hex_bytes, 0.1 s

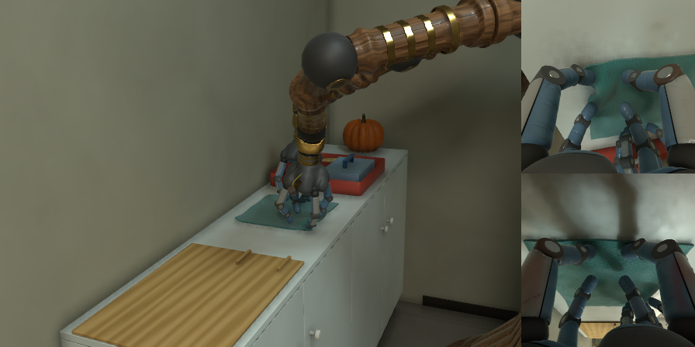R 95 604 1718, -12 96 -24, 35 -19 -92, 59, tips 0 -38 178, 39 1 178, 0 40 179, -39 0 179. L 99 602 1538, -8 97 23, -94 0 -33, 60, tips 0 40 179, 39 0 179, 0 -40 179, -39 0 179. Base. Camera 1391, -1 29 96, 100 4 0

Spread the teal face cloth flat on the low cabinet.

800800800800800800AF480080080080080080080080080080080080080A805800800800800B16800800800800800800800800800800800800800800800
